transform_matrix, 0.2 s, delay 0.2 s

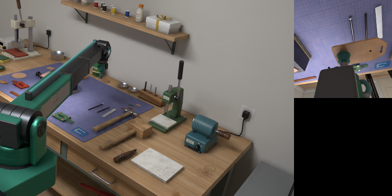R 822 350 1045, 0 -2 -100, 1 -100 2, 0. Camera -480 -832 1792, 76 49 -43, 59 -79 15
matrix: 1.000 0.008 0.000 0.822 0.008 -1.000 -0.022 0.350 0.000 0.022 -1.000 1.045; gripper: 0.000

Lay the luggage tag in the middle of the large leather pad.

matrix: 1.000 0.008 0.001 0.793 0.008 -1.000 -0.017 0.447 0.001 0.017 -1.000 1.045
